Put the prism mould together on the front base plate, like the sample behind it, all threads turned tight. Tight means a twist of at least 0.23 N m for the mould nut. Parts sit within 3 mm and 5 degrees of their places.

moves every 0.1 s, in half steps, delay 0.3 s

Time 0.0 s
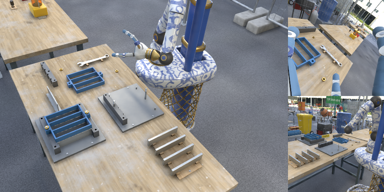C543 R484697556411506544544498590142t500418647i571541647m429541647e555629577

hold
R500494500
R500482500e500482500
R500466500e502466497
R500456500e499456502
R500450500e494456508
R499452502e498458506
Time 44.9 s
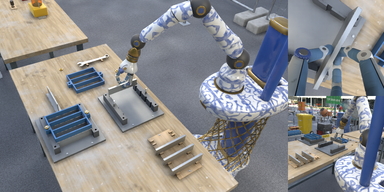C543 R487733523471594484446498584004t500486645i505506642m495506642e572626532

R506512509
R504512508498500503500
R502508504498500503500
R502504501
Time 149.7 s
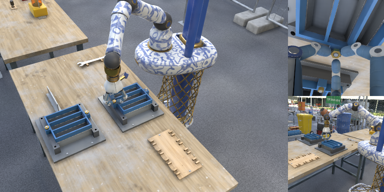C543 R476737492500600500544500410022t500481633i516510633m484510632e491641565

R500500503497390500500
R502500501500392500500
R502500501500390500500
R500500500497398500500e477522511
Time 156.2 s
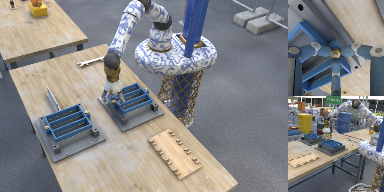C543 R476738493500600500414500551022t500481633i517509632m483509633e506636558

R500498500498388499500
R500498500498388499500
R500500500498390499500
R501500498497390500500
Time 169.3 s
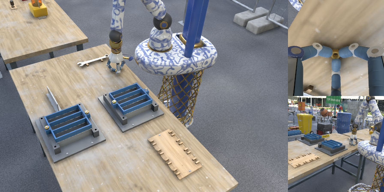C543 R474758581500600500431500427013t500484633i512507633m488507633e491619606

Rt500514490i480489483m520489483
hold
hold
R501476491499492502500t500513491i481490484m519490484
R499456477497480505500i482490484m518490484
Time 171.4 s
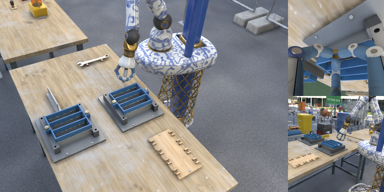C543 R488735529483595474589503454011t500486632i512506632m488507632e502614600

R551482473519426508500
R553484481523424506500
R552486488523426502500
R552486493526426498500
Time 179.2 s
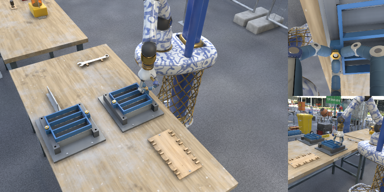C543 R517737517500600500400500497022t500481632i516509632m483509633e521616574

R500500500500390500500
R500500500498390499500
R502500501498388499500e460514508
R500500500500390500500
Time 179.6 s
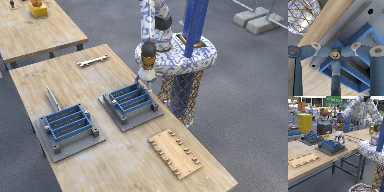C543 R517737517500600500437500423022t500481632i516509632m483509633e515617575

R501500498500390500500
R501498498498388499500
R500498500500390497500
R500500503500390500500
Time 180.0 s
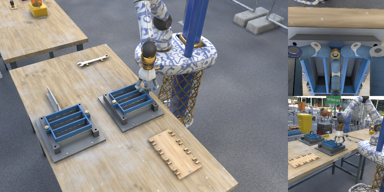C543 R517737517500600500516500401022t500481632i516509632m483509633e507620576

R502500501500390500500
R502500501500390500500e457528506
R499500502498390499500
R499500502498390499500
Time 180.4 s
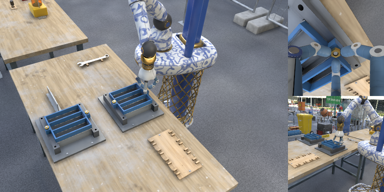C543 R518737517500600500585500447022t500481632i516509632m483509633e499624578

R500498500500390500500
R500500500500396500500
R499500502498414499500
R499500502498442499500
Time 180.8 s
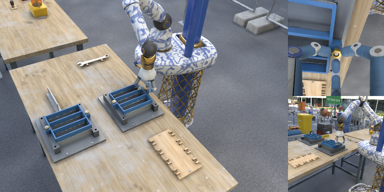C543 R518737517500600500596500529022t500481632i516509632m483509633e490630579

R500500500500474500500
R500500500
R500498500500500500500
hold
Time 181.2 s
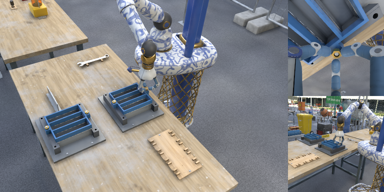C543 R518737517500600500559500581022t500481632i516509632m483509633e484635580

R500500500
Rt500505500i496498500m505498500
hold
Rt500505500i496498500m505497499
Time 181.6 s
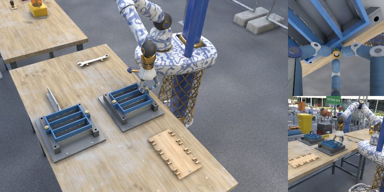C543 R518737517500600500557500582022t500481632i516509632m483509633e484635580

Rt500504500i498499500m504497499
Rt500500499i498498498m502498498
Rt500501498i495497497m504497497
R500500500500516500500
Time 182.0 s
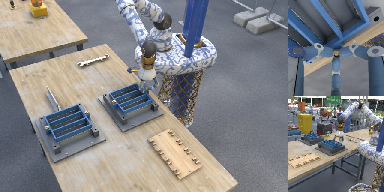C543 R518737517500600500557500582013t500487633i513508633m488507633e484635580

R500500500500546500500m504498498e510490497
R501502498502576501500
R501502498502596501500t500502499i495498497m505498497
R501502498500608500500t500503499
R501502498500612500500i493497496m506498496
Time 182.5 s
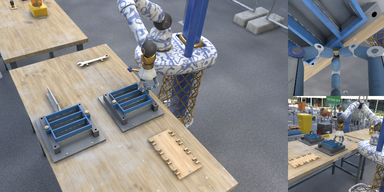C543 R518737517500600500569500572012t500486631i513507632m488506632e485634580

R501502498502612501500t500504498i492497495m506497496e537478492
R501502498502612501500m507497496
R501504498500610500500t500505497i491496494m508497495
R502504497500612500500t500506497i490496494m508496495
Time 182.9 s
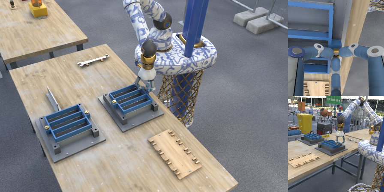C543 R517737517500600500600500502012t500486631i513507632m488506632e493627579

R501504496502612501500i490496493m509496494
R501504496502610501500
R500504497500612500500t500508496i488495492m510496493
R500504497500612500500t500508495m511495492e529490491
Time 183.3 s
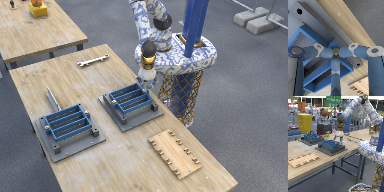C543 R517737517500600500567500426012t500486631i513506632m488506632e502622578

R500504497502610501500t500509495i487494491m512495492
R500504497502610501500
R500504497502612501500t500510494i486493490m513494491
R500504497500612500500
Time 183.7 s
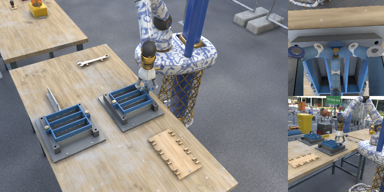C543 R517737517500600500488500401012t500486631i513506632m488506632e509619576

R500506497499610502500t500511493i485493489m514493489
R500506497502610501500
R500506497502612501500t500512493i484492488m516493488
R500506497502612501500
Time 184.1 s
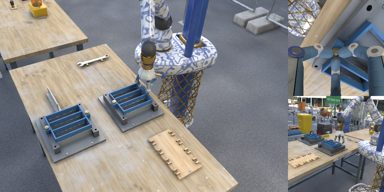C543 R517737517500600500418500443011t500486632i513506632m488506632e517617575

R501506498502612501500t500513492i483491487m517492487e521500491
R498506499502610501500t500513491i482490486m518491486
R498506499502604501500
R500506500502588501500
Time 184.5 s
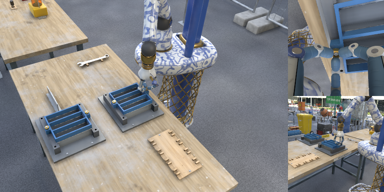C543 R517737518500600500403500525011t500486631i513507632m488506632e524615573

R500506500502558501500t500512492i483491487m517492487
R500506500502526501500
hold
hold
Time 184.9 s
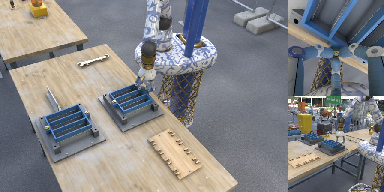C543 R517737517500600500447500585011t500486631i513507632m488506632e528615572

Rt500508495i487493491m513494491
Rt500503498i495497497m505498497
Rt500499500i501500500m499500500
Rt500498500i501501500m499501500
Ri502501500m498501500
Rt500497501i503502501m497502501
Rt500497500i503502500
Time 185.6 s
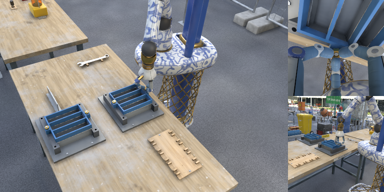C543 R517737517500600500458500591012t500486631i513507632m488506632e529615572

R500500500500500500500i502501500m498502500
R500500500m498501500
Rt500499501i500500501
R500500500500494500500
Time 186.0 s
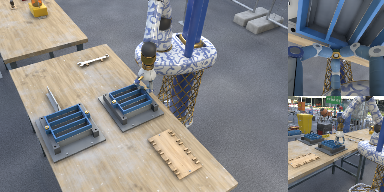C543 R517737517500600500457500590018t500483632i515509632m486508632e529615572

R499500502500468500500t500499501
R499500502498440499500m500501500
R498500499500414497500
R498500499500398500500
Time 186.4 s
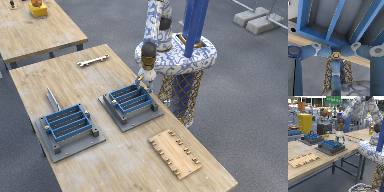C543 R517737517500600500456500590021t500481632i516509632m484509632e529615572

R498500499498392499500
R500500500498388499500
R499498502498388499500
R500498500500390500500e465506507
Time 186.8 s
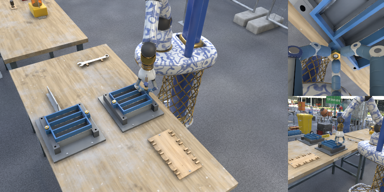C543 R517737517500600500412500548021t500481633i516509633m484510632e525615572

R498500499500390500500
R500500497500390497500
R501500498500390497500
R500500500498390499500
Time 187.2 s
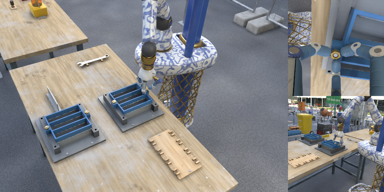C543 R517737517499600500406499465021t500481633i516509633m484510632e519616574

R500500500498390499500
R500498500500390500500
R500500500500388500500
R501500498498390499500
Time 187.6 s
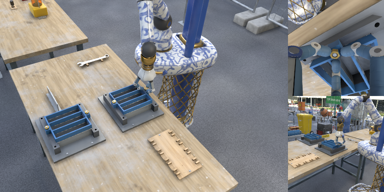C543 R517738517500600500465500406021t500481633i516509633m484510632e511618575

R502500501498390499500e457522509
R502498501500388500500
R500498500500390500500
R502500501500390500500
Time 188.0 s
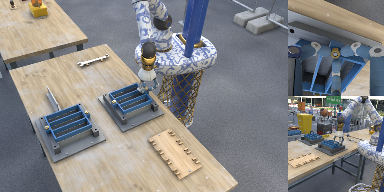C543 R517737517500600500546500411021t500481633i516509633m484510632e504621577

R500500503500388500500
R499500502498390499500
R500500500500388497500
R499500502500392500500e459536506
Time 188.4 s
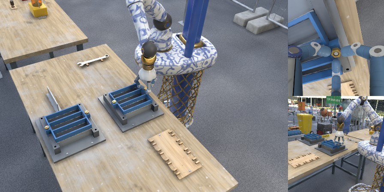C543 R518737517500600500597500477021t500481633i516509633m484510632e495626578

R499500502500408500500
R499498502500424500500
R500498500498458499500
R502500501500488500500
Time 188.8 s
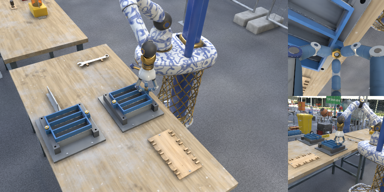C543 R518737517500600500582500557021t500481633i516509633m484510632e487633580

hold
R500500500500500500500
hold
hold
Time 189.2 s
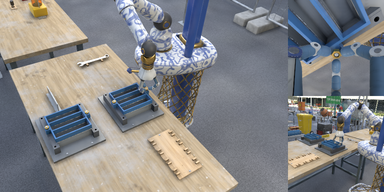C543 R518737517500600500557500582021t500481633i516509633m484510632e484636580

Rt500503500i497499500m502499500
Rt500505500i495498500m504497500
Rt500505500i495497500
Rt500505500i496497500m504497500
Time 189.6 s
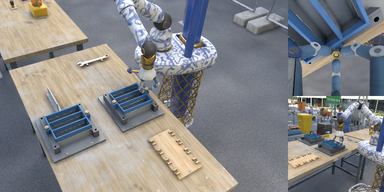C543 R518737517500600500557500582021t500481633i516509633m484510632e483636580

Rt500499500i499499499m500499500
Rt500502498i495497496m504498497
R500500500500506500500
R501500498500532500500t500504498i494497496m505497497
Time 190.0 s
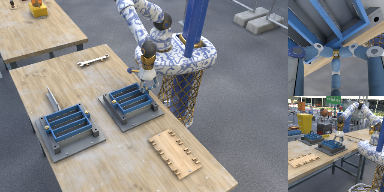C543 R518737517500600500557500582013t500486633i512507634m487507633e483636580

R501502498500560500500t500503499
R501502498500586500500i494497497
R501502498502604501500i493496496m505497497e532472493
R502502497502610501500t500504498m506496497
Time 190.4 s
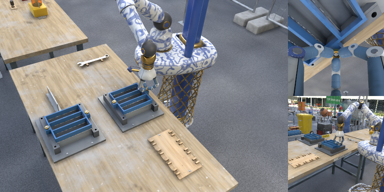C543 R518737517500600500570500572011t500487632i512507632m488507632e485635580

R501502496502612501500i492495495m507496496
R501502496500612500500t500505497i491495494
R501504496500614500500t500506497i490495494m507496495
R500504497502612501500t500507496i489495493m508496494e534482490
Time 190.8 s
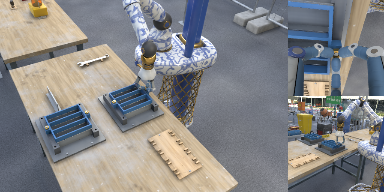C543 R517737517500600500600500502011t500486632i512507633m488507632e491629579

R500504497502610501500
R500504497500610500500t500508496i487494492m509495494
R500504497500612500500t500508495i487494491m510494493
R500504497502612501500
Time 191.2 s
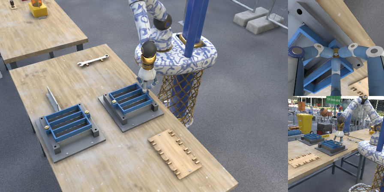C543 R517737517500600500567500426011t500486632i513506633m489506632e500623578

R500504497502612501500t500509495i486493490m511494492
R500504497502614501500t500510494i485493489m512494491
R500504497502612501500
R500504497502612501500t500511493i484492488m513493490e526494491
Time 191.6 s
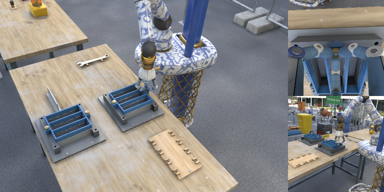C543 R517737517500600500489500401011t500486632i512506633m488506632e508619576

R498504499499612502500i483492487m514493489
R498504499500612503500
R498504499502612501500
R498504499502612501500
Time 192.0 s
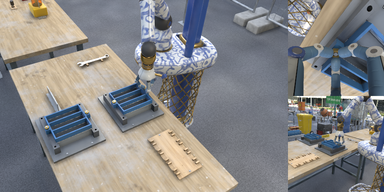C543 R517737517500600500418501443011t500486632i512506633m488506632e516617575

R498504499502612501500
R500506500502612501500
R500506500502608501500
R500504500502596501500
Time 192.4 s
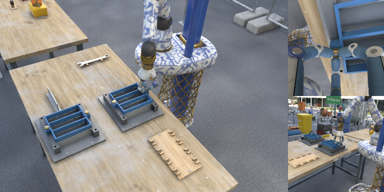C543 R517737517500600500403500524011t500486632i512506633m488506632e522616573

R500504500502576501500
R500504500502544501500
hold
R500504500500502500500
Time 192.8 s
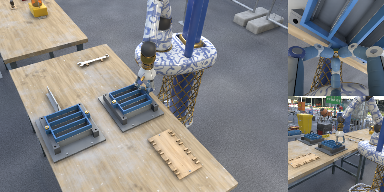C543 R517737517500600500446500584011t500486632i512507633m488506632e528615572

hold
Rt500508495i487493491m511494492
Rt500503498i495498497m504498497
Rt500499500i501500500m499500500
Rt500498500i501501500m499501500
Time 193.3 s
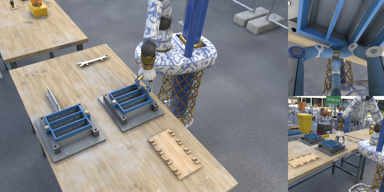C543 R517737517500600500457500591011t500486632i512507633m488507632e530615572

Rt500497500i502501500m498501500
Rt500497500i503502500m497502500
Rt500497500i504502500m496502500
hold
R499500502500494500500m498501501
R499500502500470500500
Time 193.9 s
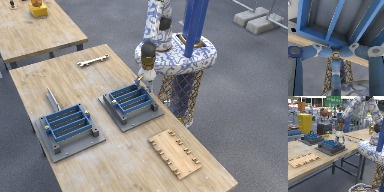C543 R517737517500600500457500590017t500483632i514508632m486508632e530615572

R500500500500440500500t500499501e478502504
R498500499500412500500
R498500499498396499500
R500500500498392499500
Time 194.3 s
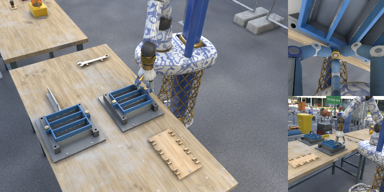C543 R517737517500600500443500582022t500482632i517509632m483509633e529615572

R500500500498390499500
R498498499500388497500
R498498499500388497500
R500500500498390499500
